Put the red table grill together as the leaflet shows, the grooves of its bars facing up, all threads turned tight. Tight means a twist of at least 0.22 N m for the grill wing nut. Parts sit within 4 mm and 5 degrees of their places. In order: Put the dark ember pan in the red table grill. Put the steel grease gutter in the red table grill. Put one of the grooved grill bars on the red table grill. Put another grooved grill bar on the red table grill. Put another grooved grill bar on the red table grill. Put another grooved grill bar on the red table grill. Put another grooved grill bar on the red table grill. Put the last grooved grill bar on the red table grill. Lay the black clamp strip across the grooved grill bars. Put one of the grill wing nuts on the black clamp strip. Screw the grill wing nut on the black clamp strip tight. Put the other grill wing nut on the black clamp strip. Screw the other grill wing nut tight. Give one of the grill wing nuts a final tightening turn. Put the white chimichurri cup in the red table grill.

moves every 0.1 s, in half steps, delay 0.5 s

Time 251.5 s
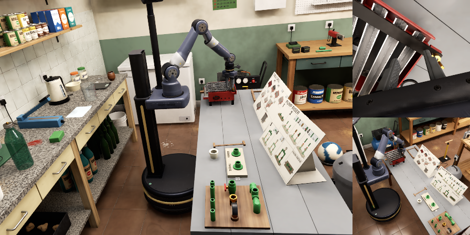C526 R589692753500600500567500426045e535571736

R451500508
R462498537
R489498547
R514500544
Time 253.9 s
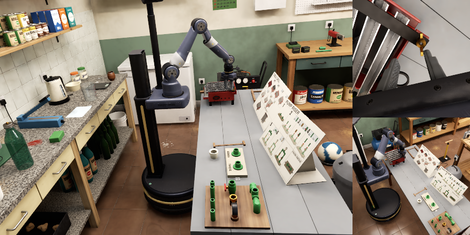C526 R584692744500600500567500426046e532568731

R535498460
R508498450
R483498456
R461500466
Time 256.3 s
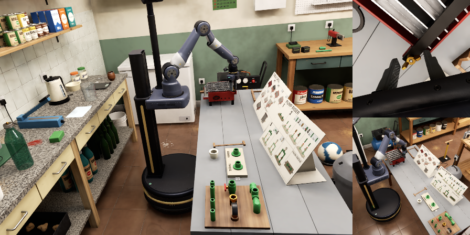C526 R592694742500600500557500582045e537572731

R497498500500402500500
R497498500500440500500
R499498498500478500500
hold
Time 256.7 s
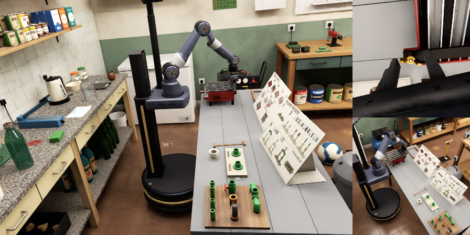C526 R593694742500600500483500599045e538572731

R498500497500500500460
R498500497500502500460
R499498498500502500460
R497498500500500500466
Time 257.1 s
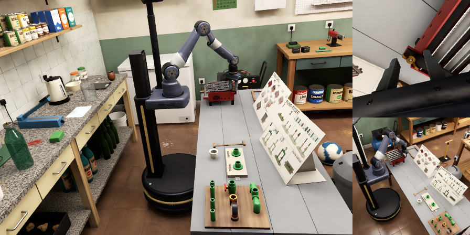C526 R593694742500600500433500574045e538572731

R497498500
hold
hold
hold
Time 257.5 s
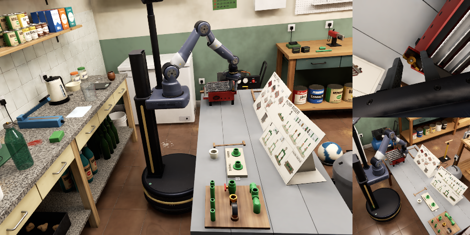C526 R593694742500600500433500574030e538572731

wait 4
R499498498
hold
hold
R499498498500542500500
R497498500500586500500
R497498500500600500500
R497498500500600500500
R497498500499602498500
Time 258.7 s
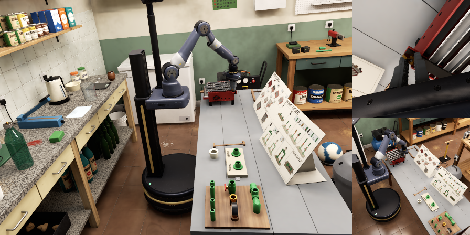C526 R593694742500600500432500574014e538572731

R497498500499602498500
R498498501500602500500
R498498501500604500500
R498498501500604500500
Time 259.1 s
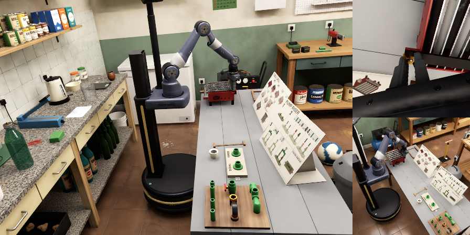C526 R593694742499600500476500597014e538572731

R498498501499604498500
R498498501499602498500
R498498501500604497500
R498498501500602497500
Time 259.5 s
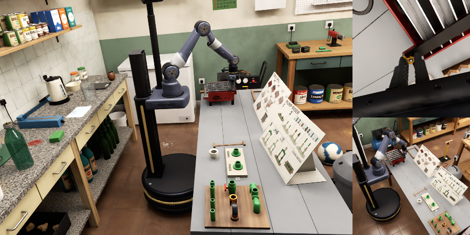C526 R593694742500600500550500587014e538572731

R498498501502598499500
R498498501500560500500
R500498503500524500500
hold
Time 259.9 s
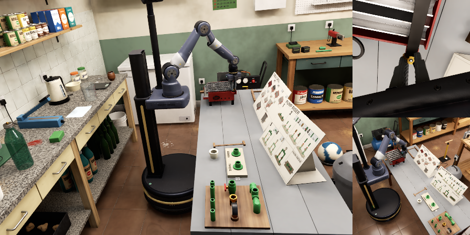C526 R592694742500600499596501527014e538572731

hold
R498498501502502499514
hold
R498498501
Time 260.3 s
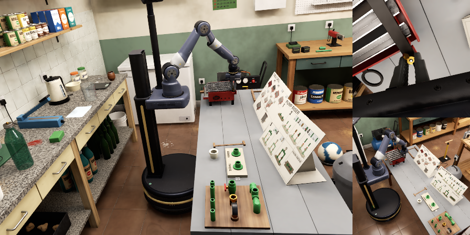C526 R592694742500600500594500466014e538572731

hold
hold
R499498498
hold
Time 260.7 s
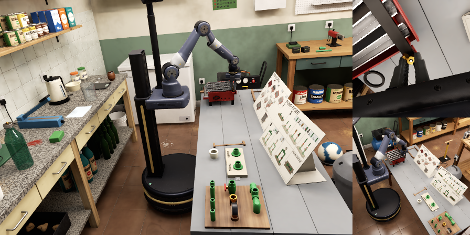C526 R592694742500600500593500463016e538572731

hold
R499488498
R499478498
R501464504500496500500
R504454512500492500500
R509448530500482500500
R515450546500474500500
